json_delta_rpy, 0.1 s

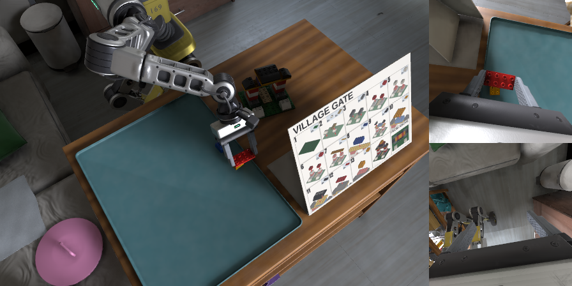R 281 -371 887, 0 0 -100, 0 -100 0, 110. L 14 714 894, 4 50 -86, 100 -8 0, 63. Base. Camera 301 1066 1735, -25 -44 -86, -83 55 -4

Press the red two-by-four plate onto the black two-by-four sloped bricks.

{"left": {"position": {"x": -12.2, "y": -18.9, "z": 6.3}, "rotation": {"roll": 0.2, "pitch": -0.1, "yaw": -1.1}, "grip": 0.48}}
